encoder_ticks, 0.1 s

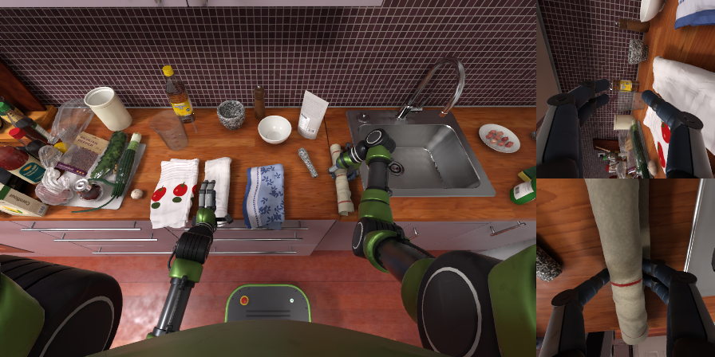R joints 17 22 70 38 -100 80, 583 -303 904, 0 -2 -100, -4 -100 2, 33, tips 0 -26 145, 12 23 147, -12 25 147. L joints -10 -34 124 -10 -46 14, 460 193 1032, 100 0 -8, -8 0 -100, 45, tips 0 32 145, 12 -30 147, -12 -30 147. Torso joints 747. Base. Head 0 60. Camera 99 -1 1736, 50 0 -87, 0 -100 0
2237,2301,2840,2485,908,2955,33,0,-26,145,12,23,147,-12,25,147,1937,1661,3461,1938,1530,2205,45,0,32,145,12,-30,147,-12,-30,147,747,0,0,2048,2048,2732

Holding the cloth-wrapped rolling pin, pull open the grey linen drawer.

2238,2300,2849,2486,901,2960,18,0,-4,137,12,5,141,-12,7,141,1937,1661,3461,1938,1530,2205,44,0,32,145,12,-30,147,-12,-30,147,747,0,0,2048,2048,2732
